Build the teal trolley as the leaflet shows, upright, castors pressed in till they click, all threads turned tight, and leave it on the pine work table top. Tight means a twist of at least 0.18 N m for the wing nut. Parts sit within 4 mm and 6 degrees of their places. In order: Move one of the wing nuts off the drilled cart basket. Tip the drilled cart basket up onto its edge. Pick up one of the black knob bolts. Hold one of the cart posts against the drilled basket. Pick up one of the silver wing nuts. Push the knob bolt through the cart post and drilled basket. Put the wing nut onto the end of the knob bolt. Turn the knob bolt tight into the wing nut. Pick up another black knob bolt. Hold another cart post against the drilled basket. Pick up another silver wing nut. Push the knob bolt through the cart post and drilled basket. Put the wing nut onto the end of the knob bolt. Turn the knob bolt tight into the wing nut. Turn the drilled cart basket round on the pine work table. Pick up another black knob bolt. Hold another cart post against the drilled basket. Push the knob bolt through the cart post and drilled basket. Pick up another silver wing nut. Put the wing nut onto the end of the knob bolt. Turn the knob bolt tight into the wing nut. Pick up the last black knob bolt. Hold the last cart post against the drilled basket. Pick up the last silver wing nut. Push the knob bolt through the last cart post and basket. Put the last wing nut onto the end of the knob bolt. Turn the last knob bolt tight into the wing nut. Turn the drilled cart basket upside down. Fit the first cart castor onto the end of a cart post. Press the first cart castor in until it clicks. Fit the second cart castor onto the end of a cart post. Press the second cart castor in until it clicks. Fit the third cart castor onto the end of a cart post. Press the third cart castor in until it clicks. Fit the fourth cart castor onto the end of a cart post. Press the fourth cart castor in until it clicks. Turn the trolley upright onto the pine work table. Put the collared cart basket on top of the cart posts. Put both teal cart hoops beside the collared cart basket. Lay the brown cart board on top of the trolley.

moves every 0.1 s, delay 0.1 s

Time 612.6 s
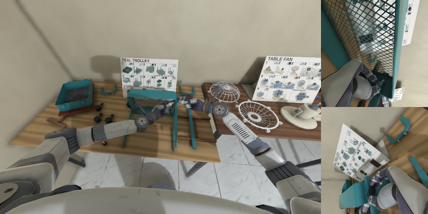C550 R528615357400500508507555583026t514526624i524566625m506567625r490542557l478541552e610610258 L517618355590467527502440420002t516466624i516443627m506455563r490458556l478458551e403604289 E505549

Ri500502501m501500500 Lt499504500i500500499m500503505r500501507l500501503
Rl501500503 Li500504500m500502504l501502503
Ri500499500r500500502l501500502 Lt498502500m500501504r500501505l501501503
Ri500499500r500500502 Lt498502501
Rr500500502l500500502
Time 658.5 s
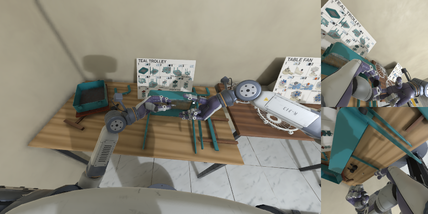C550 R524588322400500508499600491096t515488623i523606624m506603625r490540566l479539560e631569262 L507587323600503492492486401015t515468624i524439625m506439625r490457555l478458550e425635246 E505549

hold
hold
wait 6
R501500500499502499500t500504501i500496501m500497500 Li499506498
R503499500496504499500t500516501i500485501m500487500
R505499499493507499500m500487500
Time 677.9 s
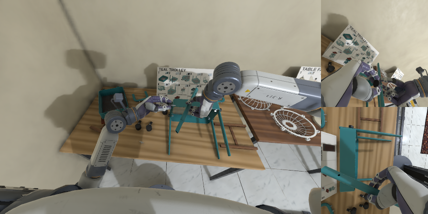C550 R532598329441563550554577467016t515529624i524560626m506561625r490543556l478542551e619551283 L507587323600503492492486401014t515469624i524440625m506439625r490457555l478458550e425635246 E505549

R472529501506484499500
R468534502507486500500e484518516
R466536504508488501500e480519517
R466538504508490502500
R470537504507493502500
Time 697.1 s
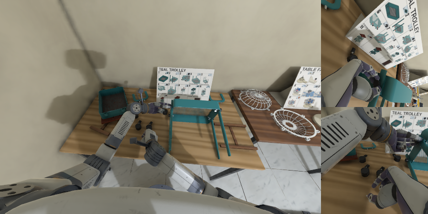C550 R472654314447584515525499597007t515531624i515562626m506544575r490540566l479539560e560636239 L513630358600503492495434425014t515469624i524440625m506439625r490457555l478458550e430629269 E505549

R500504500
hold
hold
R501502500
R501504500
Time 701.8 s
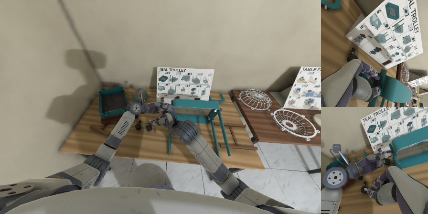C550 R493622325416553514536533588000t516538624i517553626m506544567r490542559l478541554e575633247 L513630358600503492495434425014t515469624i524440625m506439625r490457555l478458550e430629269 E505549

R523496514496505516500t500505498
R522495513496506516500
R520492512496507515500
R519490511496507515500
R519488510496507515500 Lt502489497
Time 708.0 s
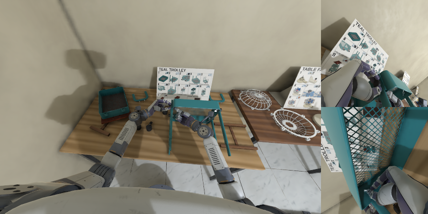C550 R524632355419470551509579560000t515539624i517553626m506544568r490541560l478540555e573635234 L513630358600503491491520402014t516468624i524439625m506439625r490457555l478458550e437633262 E505549

L501500500526501497500
L501500500514500498500
hold
Lt498490497i498507498
hold
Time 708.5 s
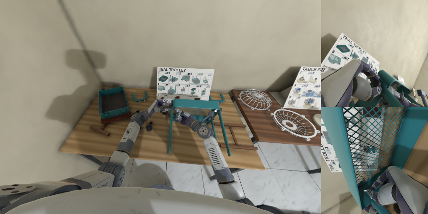C550 R524632355419470551509579560000t515539624i517553626m506544568r490541560l478540555e573636234 L513630358600502492492548413014t516468624i524439625m506439625r490457555l478458550e447633264 E505549

Lt499494499i499504499m500503499
L500500500500500498500t500499500i501501500m500501500
L499500500495501497500t501502500i501498500m500498500e495500500
L500500501483501500500t501503500i500496500m500496500e477501497
L500500500473500502500t500504500i500495500m500495500e461500496
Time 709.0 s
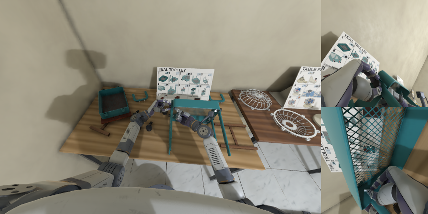C550 R524633355419470551508579560000t515539624i517553626m506544568r490541560l478540555e572635233 L512630358600500491492542410018t516471625i524438625m506438626r490457555l478458550e446633264 E505549

L500500499469499503500
R500500500500501499500 L500500500469500503500t500501500m500498500
L500499500469500503500
L500500500470500503500e448473528
L500500500471500502500
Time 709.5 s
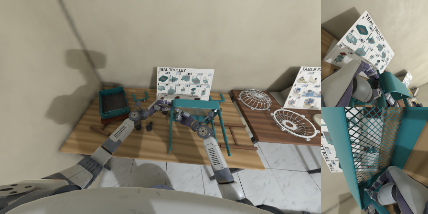C550 R524633355419471552510579560000t516539624i517553626m506544568r490541560l478540555e572636233 L513630358600500491491482402025t516473625i524434625m506434626r490457555l478458550e417625270 E505549

L500500500471500502500
L500500500470500502500
L500500500464501503500e491480522
L500500501457501504500m500499500r500501502l500501501
L500500501452500505500r500500503l500500502
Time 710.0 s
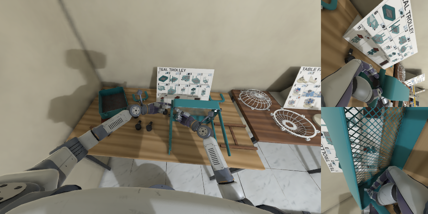C550 R524632355420471552510579560000t516539624i517553626m506544568r490541560l478540555e572636233 L513630358600499491493433427025t516473625i524434625m506434626r490457556l478458550e407614281 E505549

L500500501448500505500t499500500r500500503l500501503
L501500501447500505500r500501504l501503504
L501499500447501505500r500503506l501502505
L501499499447501504500i500499500l500500503
L501499500448501504500r500502503l500499503
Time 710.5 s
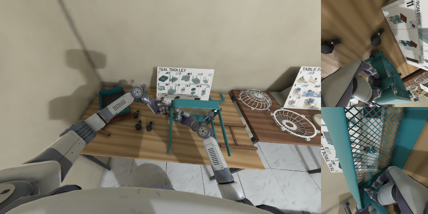C550 R524632355420471552510579560000t516539624i517553626m506544568r490541560l478540555e572636233 L512630359600500492501401514026t515473625i524433625m506433626r490459562l478461556e415604296 E505549

L501498500454501503500r500500502l501500502
L502497500463501502500r500500502l501501502
L502499499478501501500
Ll500500501
L500500499499500500500
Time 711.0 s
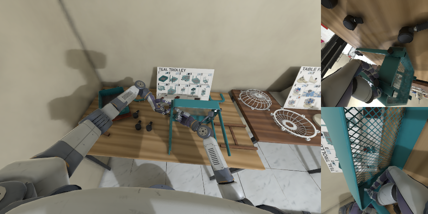C550 R524632355420471552510579560000t516539624i517553626m506544568r490541560l478540555e572636233 L512630358600500491506430571026t515473625i524433625m506433626r490460566l479461559e432597306 E505549

L500499500
hold
Lt500496500i500504500m500504500
Lt500494500i500505500m500506500
Li500505500
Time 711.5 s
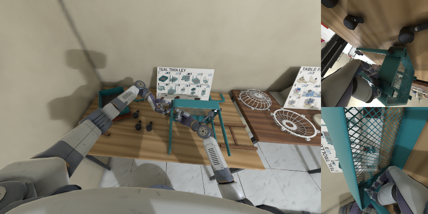C550 R524632355420471552510579560000t516539624i517553626m506544568r490541560l478540555e572636233 L512630358600500491506430571022t515471625i524435625m506435626r490460566l479461560e432597307 E505549

Lt500495500i500505500m500506500
Lt499500500i500501500m500506500
Lt500497499i499502499m500501499
Lt500492498i499503499m500502498r500499499l500500499
L501500501t501489497i499504499m500502498r500500497l501500497
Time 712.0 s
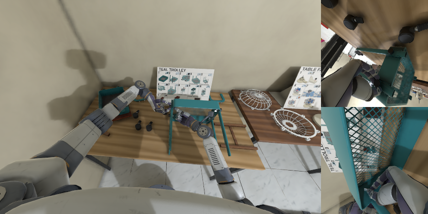C550 R524632355420471552510579560000t516539624i517553626m506544568r490541560l478540555e572636233 L512630358600500491506430571016t515470625i524438625m506439626r490460566l479461560e432597307 E505549

Lm500504498
L500500500i499506498r500500497l501499497
Lm500505498r500500497l501500498
Lr500500497l500500498
Lr500500497l500500498
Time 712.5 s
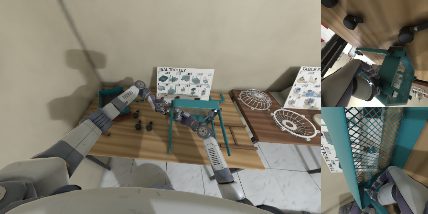C550 R524632355420471552510579560000t516539624i517553626m506544568r490541560l478540555e572636233 L513630359600500491506430571015t515468625i524438625m506439625r490460561l479461555e432597307 E505549

L500500500510500499500t501490497r500500497l500500498
L500500500524500498500l500499498e474506491
L500500500537500496500r500499498l500499498
L499500500547500495500
L499500500551499495500t500489497l500499499
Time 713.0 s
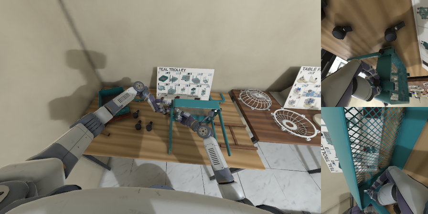C550 R524632355420471552510579560000t515539624i517553626m506544568r490541560l478540555e572636233 L513629359600499491503407536014t516468624i524438625m506440625r490460558l479460552e423600303 E505549

L500500500552499495500t500488496i499507498m500505498r499499499l500499499
L500500500552499495500e475516471
L500500500552499495500r500499499
L500499500549499496500r500498499
L500500501547499496500
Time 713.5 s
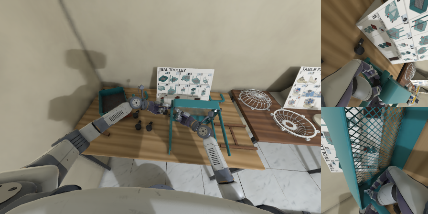C550 R524633355419471552510579560000t515539624i517553626m506544568r490541560l478540555e572636233 L513630358600500491494423436014t516467624i524437625m507440625r490458556l478458551e408611285 E505549

L500499501542499495500
L500499500534499496500
L501499500529499497500
L501499500528500497500
L500500500529500497500
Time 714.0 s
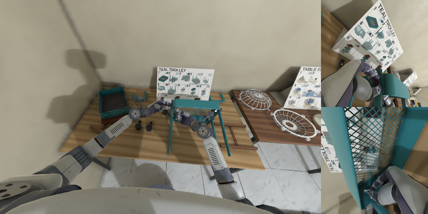C550 R524633355419471552510579560000t515539624i517553626m506544568r490541560l478540555e572636233 L513630358600500491491472404014t516467624i524438625m507440625r490457556l478458551e412621275 E505549

Ri500493498l501500500 L500500500531499497500
L500500500531499497500
Rt503504499i501492497 L500499500532499497500
Rt503505499i501492497 L500499500532499497500
Rt503506499i502491497m500500499r500500499l500501499 L500499500528499498500
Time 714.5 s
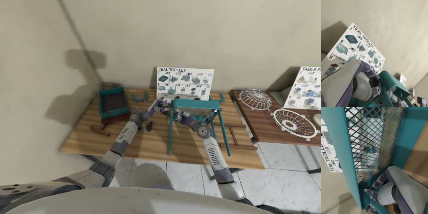C550 R524633355420471552510579560000t516539624i516553626m506544568r490542560l479540555e572636233 L513630358600499491492535407014t516468624i524438625m507440625r490457556l478458551e441633263 E505549

Rt503507498i502490497m500500498r500501498l500501498 L500499500516500499500
Rm500500497r500501497
Rt502505499i501491497 L500499500501500500500
Rt501503499i500494498m501500500r500500499
Rt501504499m500500502r500499501l501500501
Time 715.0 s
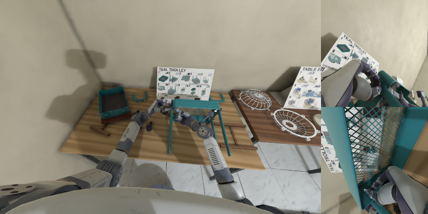C550 R524633355420471552510579560000t516538625i517552626m506544565r490542558l478541553e572636233 L513630359600500491492548412014t516468624i524438625m507440625r490457556l478458551e444632265 E505549

Rt501505498i500496498r500499502 Lt499488497
Rt501506498m500500502l501499502
Lt499489497i499505498m499504498
Lt500495499i500502500m500502500
Lt501500500i500499500m500499500
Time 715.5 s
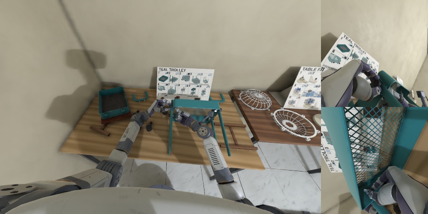C550 R524633355420471552510579560000t516538625i517551625m507544567r490541560l479540555e572636233 L513630359600500491492548412014t514468624i524439625m506440625r490457556l478458551e444632265 E505549

L499500500491500501500t501502500i500497500m501497500
L499500500478500502500t501504500i500495500m500495500
L500500499471500503500m500496500e460499496
L500500499469500503500
L500500500468500503500m500498500r500501502l500501501
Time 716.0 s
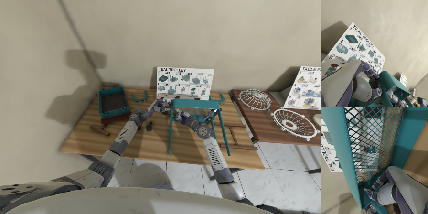C550 R524632355420471552510579560000t516537625i517551625m507544567r490541560l479540555e572636233 L512629359600500491491517402024t515473624i524433626m506435625r490457556l478458551e435632264 E505549

L500500500469500503500r500500503l501502502e447474526
L500500500471500502500r500500503l501502503
L500501500472500502500r500500502
L500500500471500503500r500500502e466457538
L500500500469500503500l500500502
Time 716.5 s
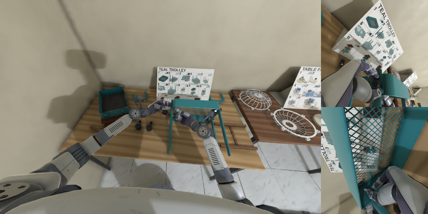C550 R524632355420471552510579560000t516537625i517551625m507544567r490541560l479540555e572636233 L513629359600500491492462408025t516473624i524433625m506433625r490458560l479461554e410618277 E505549

L500500500465500503500r500500502
L500501500461500504500t500501500e497476523
L500500500456500504500r500500502l500500502
L500500501451500504500r500500502l501501502
L501500500448501504500l500500502
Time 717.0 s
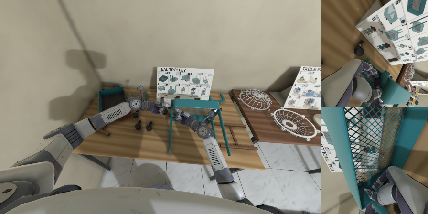C550 R524632355420471552510579560000t516537625i517551625m507544567r490541560l479540555e572636233 L512630359600500492497406465026t515474624i524433626m506433625r490458563l479461557e406600294 E505549

L501499500447501505500r500501501l500500502e527482528
L501498500446501505500r500501501
L501498500448501504500r500501501
L502499499454501503500r500501501
L502499499464501502500r500501501
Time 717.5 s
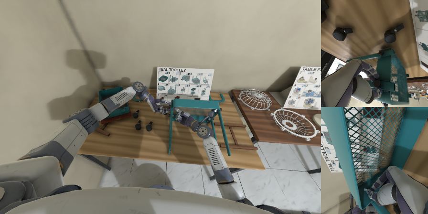C550 R524633355420471552510579560000t516537625i517551625m507544567r490541560l479540555e572636233 L512630359600501492505417556026t515474624i524433626m506433625r490459564l478461559e423594307 E505549

L502499499478500501500r500501501
L501499499492500500500r500501501
Lr500500501
hold
L501500501
